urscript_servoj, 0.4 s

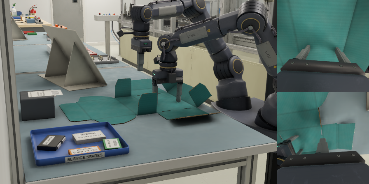R joints -14 30 3 71 -21 84 21, 525 -161 118, 2 0 -100, -2 -100 0, 0. L joints -19 43 20 83 -32 71 -41, 471 -9 15, 0 0 -100, -100 2 0, 87. Torso joints 389. Base. Camera 1065 1224 397, -35 -90 -25, -93 36 0
servoj([-0.2359, 0.5293, 0.0592, 1.2346, -0.3740, 1.4696, 0.3580]) # right
rq_move(255) # right
servoj([-0.3230, 0.7491, 0.3569, 1.4516, -0.5570, 1.2451, -0.7213]) # left
rq_move(53) # left
set_torso([0.389])
set_base([0.000, 0.000, 0.0000])

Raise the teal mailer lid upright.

servoj([-0.2027, 0.8209, 0.0431, 0.7756, -0.3896, 1.5390, 0.2456]) # right
rq_move(254) # right
servoj([-0.3203, 0.7553, 0.3515, 1.4710, -0.5626, 1.2223, -0.7123]) # left
rq_move(51) # left
set_base([0.000, 0.000, 0.0001])
